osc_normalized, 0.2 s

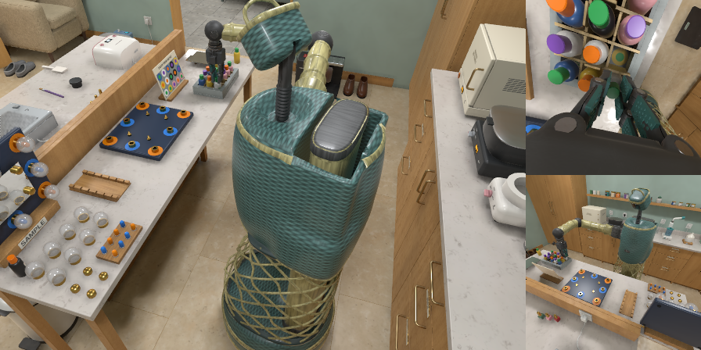R 622 -502 97, 1 1 -100, -98 -20 -1, 18. Base. Camera -305 829 1015, 32 -64 -70, -89 -46 2

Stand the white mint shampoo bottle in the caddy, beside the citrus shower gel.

[-0.001, 0.003, -0.004, -0.013, 0.001, -0.014, 0.47, 0.000, 0.000, 0.000]
